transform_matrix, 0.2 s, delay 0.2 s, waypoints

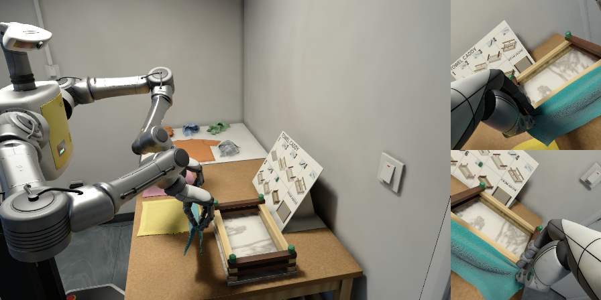R 558 -307 198, 0 0 -100, 100 0 0, 2, tips 16 34 134, 23 53 135, 6 53 136, -11 51 131. L 550 -107 197, 0 0 -100, -100 0 0, 3, tips 17 -42 134, 24 -62 135, 7 -60 137, -11 -55 132. Base. Camera 492 -1099 771, 17 90 -39, 98 -20 -2
right matrix: 0.002 1.000 0.002 0.558 1.000 -0.002 0.004 -0.307 0.004 0.002 -1.000 0.198; gripper: 0.002; thumb: 0.016 0.034 0.134; index: 0.023 0.053 0.135; middle: 0.006 0.053 0.136; ring: -0.011 0.051 0.131
left matrix: -0.002 -1.000 -0.002 0.550 -1.000 0.002 -0.004 -0.107 0.004 0.002 -1.000 0.197; gripper: 0.003; thumb: 0.017 -0.042 0.134; index: 0.024 -0.062 0.135; middle: 0.007 -0.060 0.137; ring: -0.011 -0.055 0.132
base: 0.000 0.000 0.000

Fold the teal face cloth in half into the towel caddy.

right matrix: 0.000 1.000 0.001 0.579 1.000 0.000 0.001 -0.307 0.001 0.001 -1.000 0.199; gripper: 0.000; thumb: 0.018 0.058 0.126; index: 0.021 0.040 0.130; middle: 0.006 0.045 0.132; ring: -0.011 0.052 0.131
left matrix: 0.001 -1.000 0.003 0.571 -1.000 -0.001 0.002 -0.107 -0.002 -0.003 -1.000 0.199; gripper: 0.000; thumb: 0.019 -0.062 0.126; index: 0.023 -0.052 0.132; middle: 0.006 -0.051 0.132; ring: -0.011 -0.055 0.131
